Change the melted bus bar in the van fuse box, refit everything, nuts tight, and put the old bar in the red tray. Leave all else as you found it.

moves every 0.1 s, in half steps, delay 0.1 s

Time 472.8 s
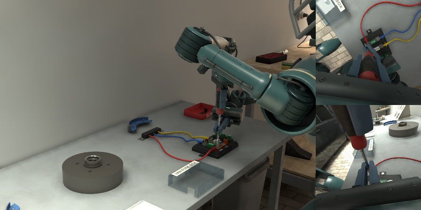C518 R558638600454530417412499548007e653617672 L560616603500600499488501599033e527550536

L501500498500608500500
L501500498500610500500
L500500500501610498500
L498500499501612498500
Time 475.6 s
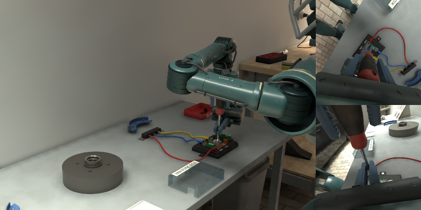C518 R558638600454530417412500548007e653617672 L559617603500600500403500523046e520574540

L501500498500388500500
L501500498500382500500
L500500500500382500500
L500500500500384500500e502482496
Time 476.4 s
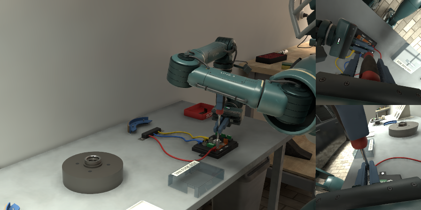C518 R558638600454530417412500548007e654617672 L559617603500600499486499401046e521568539

L500500500500384500500
L500500500500382500500
L498500499500384500500
L500498500502384501500
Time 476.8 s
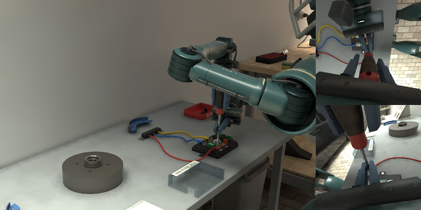C518 R558638600454530417412500548007e654617672 L559617603500600499569499428046e522564538

L501500498500384500500
L501500498500384500500e506478496
L500500500500382500500
L500500500500382500500
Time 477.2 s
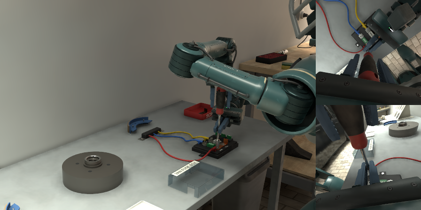C518 R558638600454530417412500548007e653617672 L559617602500600500600500507046e523560537

L500500500500382500500e510472498
L500500500500384500500
L500500500500384500500
L500500500500384500500
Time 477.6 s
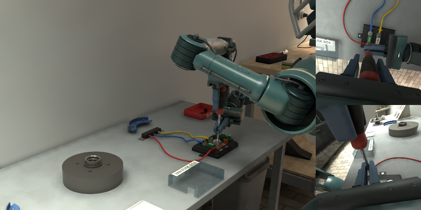C518 R558638600454530417412500548007e654617672 L559617602500600500557500582046e524554536

L500500500500384500500
L500500500500382500500e518468499
L500500500500382500500
L500498500500392500460
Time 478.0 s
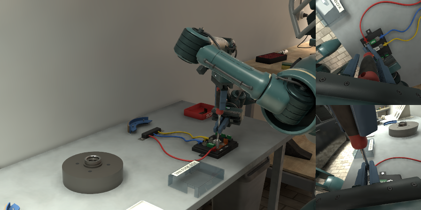C518 R558638600454530417412500548007e653617672 L559617602500600500473500596046e527549536

L500498500500434500460
L500500500498478499460
L500500500498496499466
L501500498500500500500
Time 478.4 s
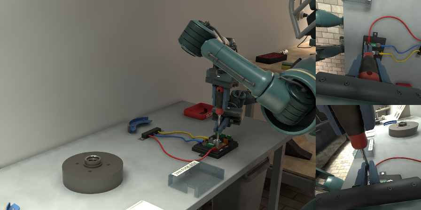C518 R558638600454530417412500548007e653617672 L559616603500600500429500570033e529545536

L501500498
hold
hold
L500500500498524499500
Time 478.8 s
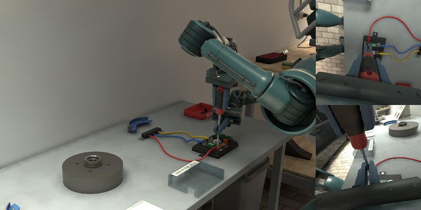C518 R558638600454530417412500548007e653617672 L559616602500600500428500570033e529545536

L500500500498550499500
L500500500501578498500
L500500500501600498500
L502500501498610499500
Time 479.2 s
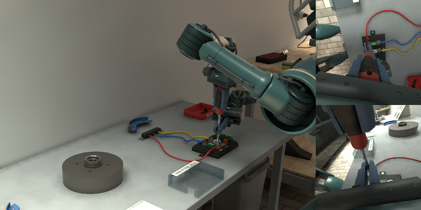C518 R558638600454530417413500548007e653617672 L559616603500600500457500590033e528548536

L502500501498612499500
L501500498500612500500e490522502
L501500498501612498500
L501500498498614499500
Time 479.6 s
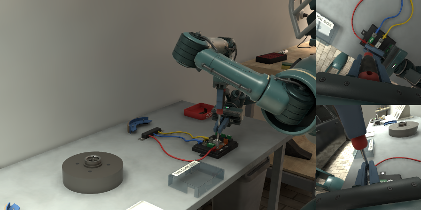C518 R558638600454530417412500548007e654617672 L559617603500600500538500592033e525553537

L500500500498612499500
L501500498500612500500e495516502
L499500497500612500500
L500500500500614500500
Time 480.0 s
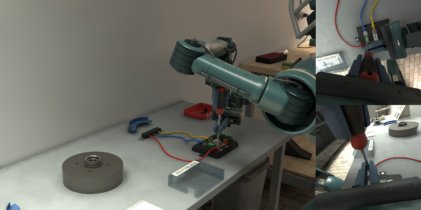C518 R558638600454530417412500548007e654617672 L559617602500600499595500532033e523558537

L498500499500612500500
L500498500500610500500
L500498500500612500500
L500500500500612500500e498510504
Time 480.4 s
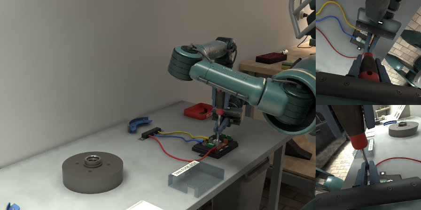C518 R558638600454530417413499548007e654617672 L559617602500600499586499450033e522563538

L498500499500612500500
L498500499500612500500
L498500499500612500500
L499500502502612501500
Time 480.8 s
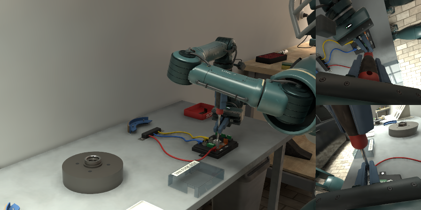C518 R558638600454530417413500548007e654617672 L559617602500600499519499402033e521567538

L499500502502612501500
L499500502500612500500
L499500502500612500500e499508502
L499500502502610501500
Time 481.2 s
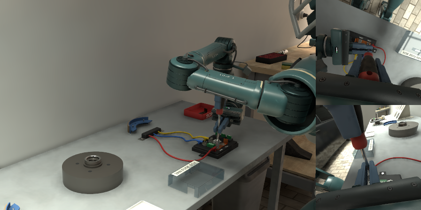C518 R558638600454530417413500548007e654617672 L559617602500600499439499421033e520571539

L499500502502612501500
L499498502500614500500
L501498503500606500513
L502500501500566500500
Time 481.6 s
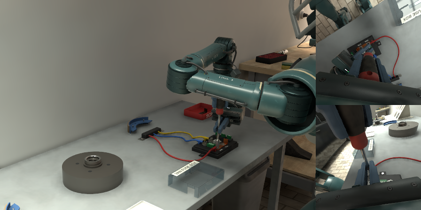C518 R558638600454530417413500549007e654617672 L559617602500600499400500493033e520574540

L500500500
L500500500
L500500500500492500500
L501500498500452500500
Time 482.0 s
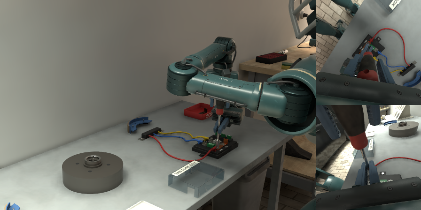C518 R558638600454530417412500548007e653617672 L559617603500600499402500522046e520575540

L500500500500406500500e502482496
L500500500500386500500
L500500500500386500500
L501500498500382500500
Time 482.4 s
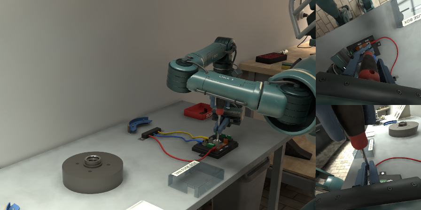C518 R558638600454530417412500548007e653617672 L559617603500600499406500465046e520572539

L501500498500384500500
L500500500500384500500e502482496
L500500500500382500500
L500500500500382500500
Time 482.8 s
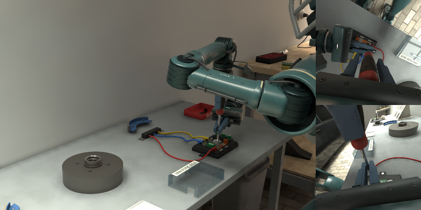C518 R558638600454530417412500548007e653617672 L559617602500600499468500405046e521569539

L500500500500384500500
L500500500500384500500e504478495
L500500500500382500500
L500500500500384500500
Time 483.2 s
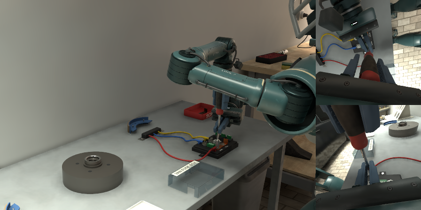C518 R558638600454530417412500548007e654617672 L559617602500600499554499416046e521565538

L500500500500384500500
L500500500500384500500
L500500500500384500500e508476497
L500500500500382500500
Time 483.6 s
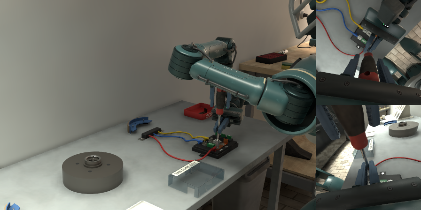C518 R558638600454530417412500548007e653617672 L559617602500600499599500487046e522562537

L500500500499384502500
L500500500499384502500
L500500500500384500500
L501500498500384500500e511472496
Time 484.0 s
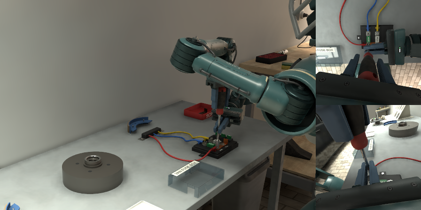C518 R558638600454530417412500548007e653617672 L559617603500600499572501569046e524556537

L501500498500384500500
L502500501500382500500
L500500500500384500500
L500500500500384500500
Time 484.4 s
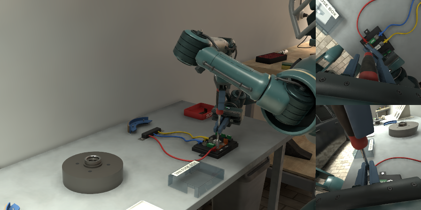C518 R558638600454530417412500548007e653617672 L559617602500600500492500600046e526551536

L500500500500392500460e517468501
L500500500500434500460
L500498500500476500460
L500500500498496499466
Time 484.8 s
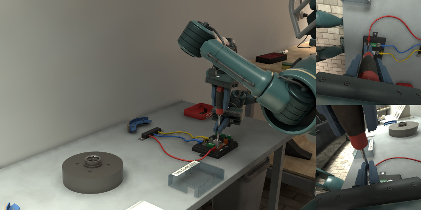C518 R558638600454530417412500548007e653617672 L559617602500600500428500569035e529545536

hold
hold
hold
L501500498500500500500
hold
